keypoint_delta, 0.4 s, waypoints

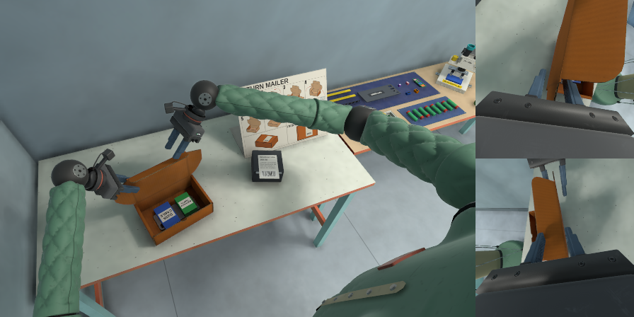R -180 740 612, -50 77 -40, -60 2 80, 40. L -315 832 537, 53 76 37, 60 -2 -80, 34. Base. Camera 1007, 3 78 62, 100 -4 0

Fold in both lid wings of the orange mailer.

R559500566500500500500500500 L445507459501499500501499500 B500500500
